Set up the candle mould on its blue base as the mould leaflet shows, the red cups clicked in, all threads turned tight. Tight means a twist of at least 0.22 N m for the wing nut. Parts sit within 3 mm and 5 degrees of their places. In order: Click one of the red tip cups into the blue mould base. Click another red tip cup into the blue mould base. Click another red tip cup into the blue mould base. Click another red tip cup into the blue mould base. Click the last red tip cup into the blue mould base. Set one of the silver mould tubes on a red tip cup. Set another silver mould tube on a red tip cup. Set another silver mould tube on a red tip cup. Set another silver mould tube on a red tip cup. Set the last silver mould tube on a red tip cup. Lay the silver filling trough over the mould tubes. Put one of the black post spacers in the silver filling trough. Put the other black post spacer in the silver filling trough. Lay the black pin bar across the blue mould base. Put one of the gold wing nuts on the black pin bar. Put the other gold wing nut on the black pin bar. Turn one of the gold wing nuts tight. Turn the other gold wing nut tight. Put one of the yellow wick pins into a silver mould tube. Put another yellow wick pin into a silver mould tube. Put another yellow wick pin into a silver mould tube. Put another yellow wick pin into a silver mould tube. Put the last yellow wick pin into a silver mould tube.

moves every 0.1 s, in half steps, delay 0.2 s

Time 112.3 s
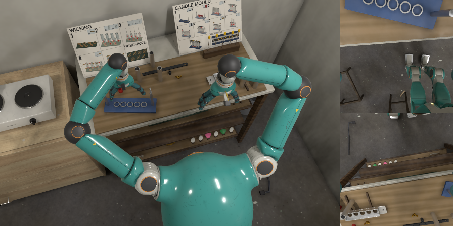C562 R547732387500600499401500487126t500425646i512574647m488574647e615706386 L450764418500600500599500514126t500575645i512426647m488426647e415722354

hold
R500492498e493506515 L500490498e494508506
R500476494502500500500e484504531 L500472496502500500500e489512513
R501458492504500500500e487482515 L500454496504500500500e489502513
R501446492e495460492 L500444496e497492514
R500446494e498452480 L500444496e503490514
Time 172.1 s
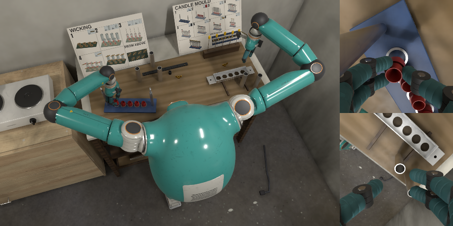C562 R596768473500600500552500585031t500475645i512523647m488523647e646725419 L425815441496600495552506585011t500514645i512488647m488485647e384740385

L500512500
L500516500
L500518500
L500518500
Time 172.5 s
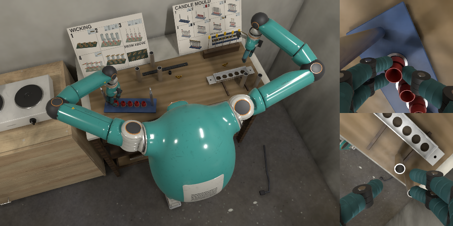C562 R596768473500600500552500585031t500475645i512523647m488523647e646726419 L424819442494600493552509585011t500514645i512488647m488485647e385741388

L500522500
Lt500486494m500515494
L500516500t500486494m500514495
L500504500
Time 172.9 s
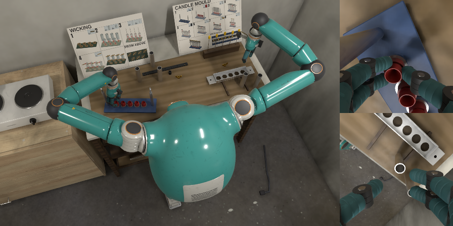C562 R596768473500600500552500585031t500475645i512523647m488523647e646726419 L424821442494600493552509585010t500513645i512487646m488484647e385741389

L500492500
L500490500
hold
L500492500
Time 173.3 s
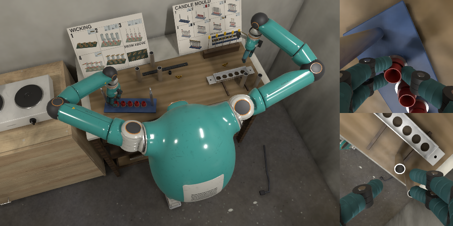C562 R596768473500600500552500585031t500475645i512523647m488523647e646726419 L424820442494600492552509585010t500513645i512487647m488484647e385741389

hold
R502502500t500498500i500502499m500502499 Lt500488495i500510496m500510496
R506514498 Lt500496499i500503499m500503499
R512530497m500502500 Lt500501500i500499500m500499500
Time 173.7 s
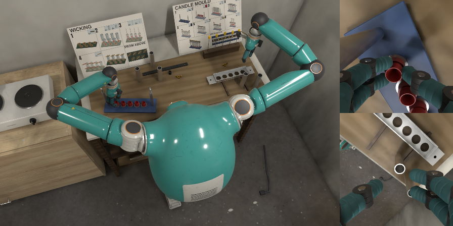C562 R596768473500600500552500585031t500475645i512523647m488523647e646726419 L424820442494600493552509585010t500514645i512487647m488485647e385741388

R521554494i500501500 Lt500502500i500497500m500498500
R527574494 L500494500t500503500i500496500m500497500
R527584494 L500486500t500504499i500496499m500496499
R521582494 L500470498t500508500i500492500m500493499
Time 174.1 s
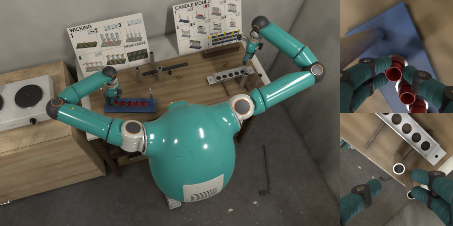C562 R599774472500600500552500585035t500474645i512525646m488526646e647728416 L424819442494600493552509585014t500516646i512486647m488483648e385741388

R510560497500500500500 L498440494i500493500m500495499
R504538498 L493414485
R502518500 L481402464500500498500
L468402441502500498500t500501500
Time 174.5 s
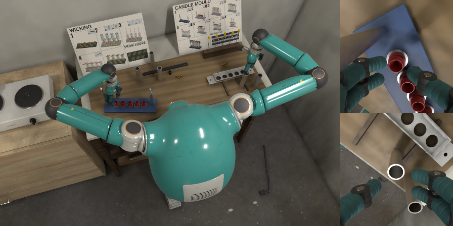C562 R603791471500600500552500585035t500474645i512525646m488526647e649730412 L424812442494600493552509585027t500522645i512479647m488477647e384738386

L462406427502500496500
L456412418502500496500
L454414416502500496500
L455418414502500496500
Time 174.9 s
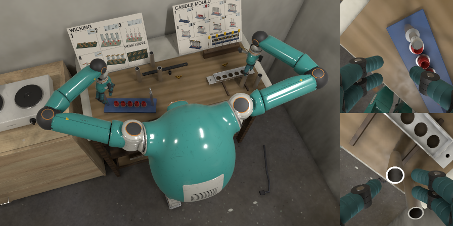C562 R603793471500600500552500585035t500474645i512525646m488526647e649730412 L418790431496600495552506585031t500524645i512477647m488476646e383730369

L453428412502500496500
L453444414502500496500
L463466435e520508423
L477486458500500500500
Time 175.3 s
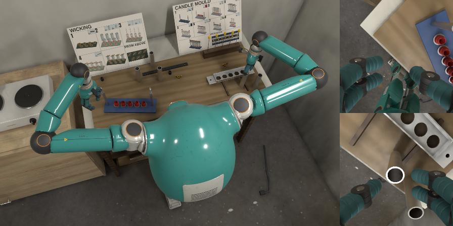C562 R603793471500600500552500585035t500474645i512525646m488526647e650730412 L408773412499600499552502585031t500524645i512477647m488476646e386726343

L489498481
hold
hold
hold
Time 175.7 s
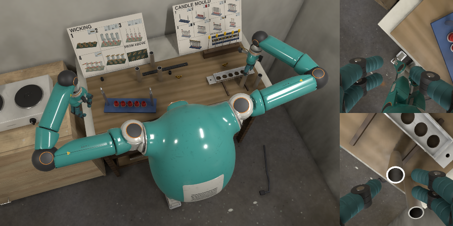C562 R603793471500600500552500585035t500474645i512525646m488526647e649730412 L403768402500600500552500585031t500524645i512477647m488476646e390728331

R498510498
R496522498
R496530498
R498534498
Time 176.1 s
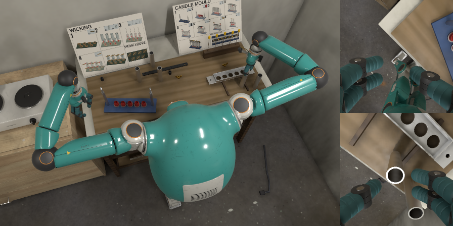C562 R603794471500600500552500585035t500474645i512525646m488526647e649730412 L403768402500600499552501585031t500524645i512477647m488476646e390727331

R500530500
R500524500
R500514500
hold
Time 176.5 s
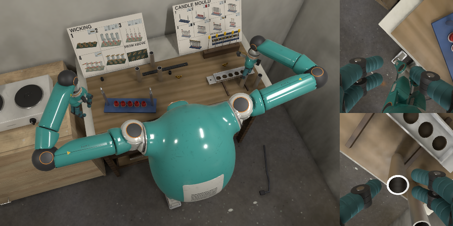C562 R603801470500600500552500585035t500474645i512525646m488526647e649730413 L403768402500600499552501585031t500524645i512477647m488476646e390727331

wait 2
Rt500505500i500495500m500495500
hold
Rm500495500
Rt500505500i500495500m500495500
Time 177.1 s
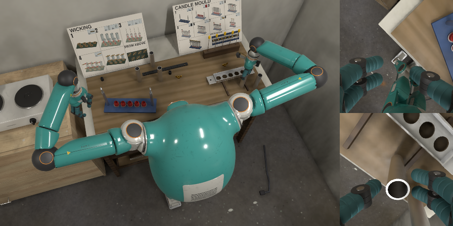C562 R603802470500600500552500585034t500474645i512525646m488525647e649730413 L403768402500600499552501585031t500524645i512477647m488476646e390727331

Rt500504500i500495500m500495500
Rt500505500m500495500
Rt500499500i500495500m500495500
Rt500503499i500498499m500498499
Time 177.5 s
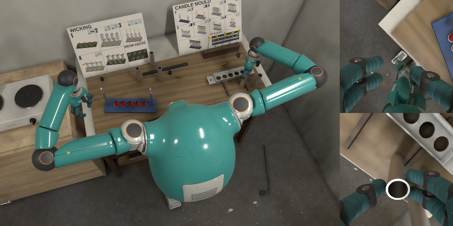C562 R603802470500600500552500585021t500481645i512518647m488519647e649730413 L403768402500600499552501585031t500524645i512477647m488476646e390727331

Rt500508497i500495498m500495498
Rt500514495i500493497m500493497
R498490500t500514495i500492497m500491497
R496474500i500491497m500490496
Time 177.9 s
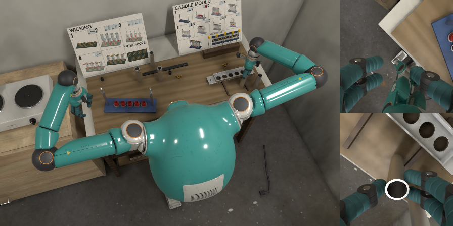C562 R603802470500600500552500585019t500481645i512517646m488517647e649730413 L403768402500600499552501585031t500524645i512477647m488476646e390727331

R480454502
R454434504
R421436506
R393460506e456464575
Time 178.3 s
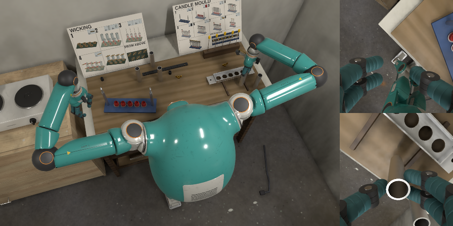C562 R600795471500600500553500585017t500483645i512517646m488517646e649730414 L403768402500600499552501585031t500524645i512477647m488476646e390727331

R377484505
R373494504
R372502500
R374500498e412462579
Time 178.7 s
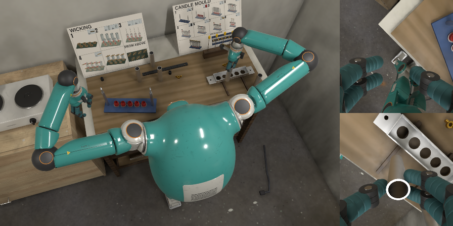C562 R576787472500600500552500585017t500483645i512517646m488517646e640723428 L403768402499600499552501585031t500524645i512477647m488476646e390727331

R374498494e404462573
R374498492e399468564
R374498490e391474558
R375500488e388480549
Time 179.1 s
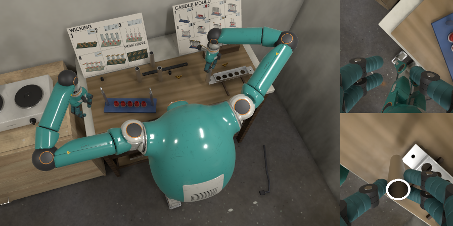C562 R548788471501600500553500585017t500483645i512517646m488517646e621715447 L403768402499600499552501585031t500524645i512477647m488476646e390728331

R377500484e388488541
R377498482e383490531
R377502478e382494523
R377498476e383494511
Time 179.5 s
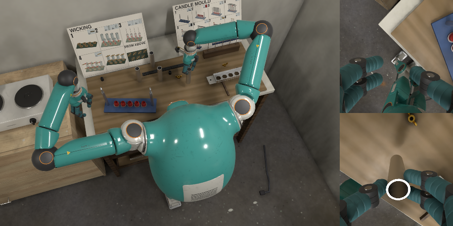C562 R521787468500600500553500585017t500483645i512517646m488517646e596710458 L403768402499600499552501585031t500524645i512477647m488476646e390727331

R378498474
R378498472
R378502468
R380500467e385512477
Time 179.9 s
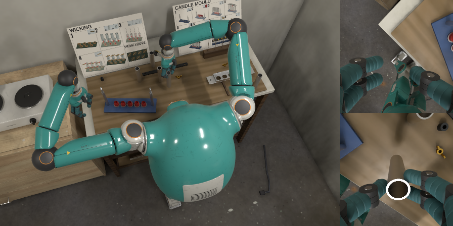C562 R494787463500600500552500585017t500483645i512517646m488517646e570709461 L403768402499600499552501585031t500524645i512477647m488476646e390727331

R381498463e386514467
R381498461e387520459
R383502459e391528453
R387500459500500502500e396534446
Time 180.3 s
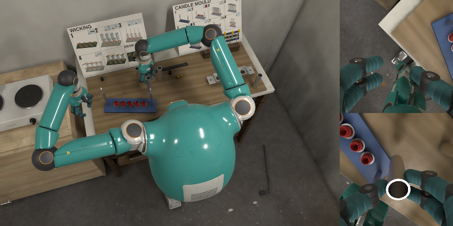C562 R468787455501600500553500585017t500483645i512517646m488517646e544712456 L403768402499600499552501585031t500524645i512477647m488476646e390727331

R408500465e416532447
R440498475
R469500488
R488500497
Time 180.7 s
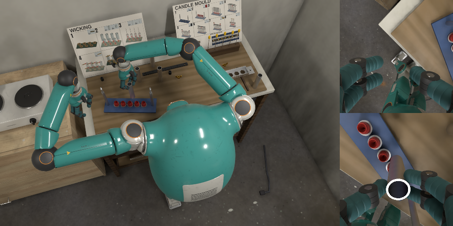C562 R446787447500600500552500585017t500483645i512517646m488517646e522719445 L403768402499600499552501585031t500524645i512477647m488476646e390727331

R496500502
hold
hold
hold
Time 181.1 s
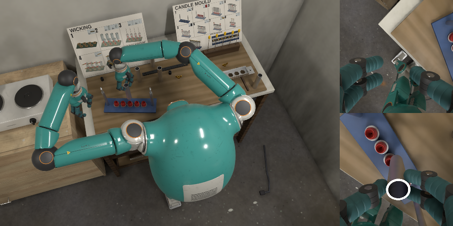C562 R443787446500600500553500585017t500483645i512517646m488517646e518721442 L403768402500600499552501585031t500524645i512477647m488476646e390727331

R501506484502500500500
R500514470
R500518472502500500500
R499516484502500500500
R498514494
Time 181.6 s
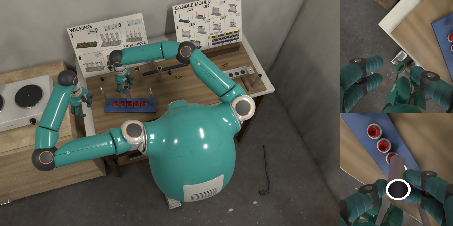C562 R443789443500600501553499585017t500483645i512517646m488517646e518721441 L403768402500600499552501585031t500524645i512477647m488476646e390727331

R500514498
R500516500
R500516500
R500514500
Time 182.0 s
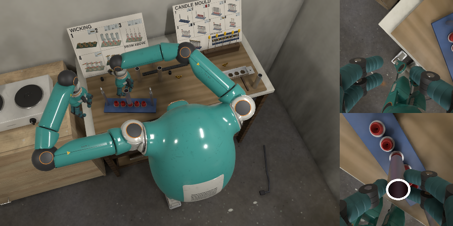C562 R443792441500600502553499585017t500483645i512517646m488517646e517722441 L403768402500600499552501585031t500524645i512477647m488476646e390727331

R500510500
R500506500
hold
hold
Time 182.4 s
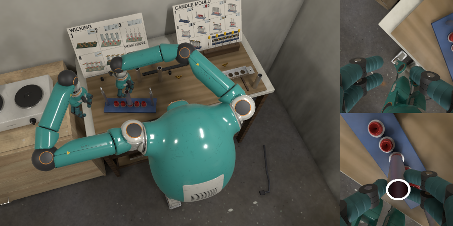C562 R443795441500600502553499585017t500483645i512517646m488517646e517723442 L403768402500600499552501585031t500524645i512477647m488476646e390727331

Rt500506498i500495499m500495499
Rt500500501i500500501m500500501
Rt500498500i500502500m500501500
Rt500497500i500503500m500503500
Rt500497499i500504499m500504499
Rt500494500i500507500m500507500
hold
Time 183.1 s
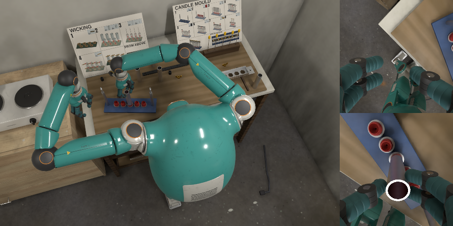C562 R443796441500600502553499585021t500480646i512518647m488519647e517723442 L403768402500600499552501585031t500524645i512477647m488476646e390727331

hold
Rt500498500
hold
Rt500499500
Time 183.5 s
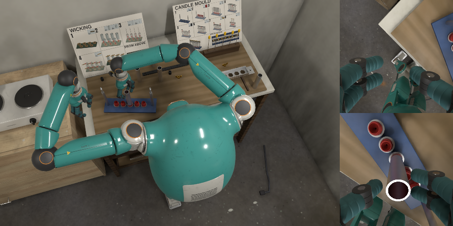C562 R443796441500600502552499585034t500474645i512525647m488525647e517723442 L403768402500600499552501585031t500524645i512477647m488476646e390727331

hold
R500492500
R500478500
R506462504e506474494
R515452513
R532458533
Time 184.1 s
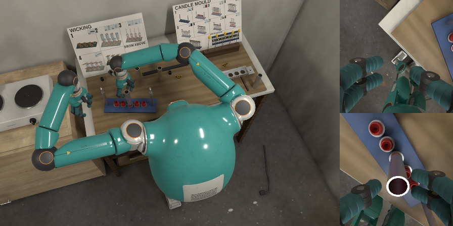C562 R443792441500600502552499585034t500474645i512525647m488525647e517722442 L403768402500600499552501585031t500524645i512477647m488476646e390727331

R554478554
R571494574
R580500582
R584500585498500500500e579490546
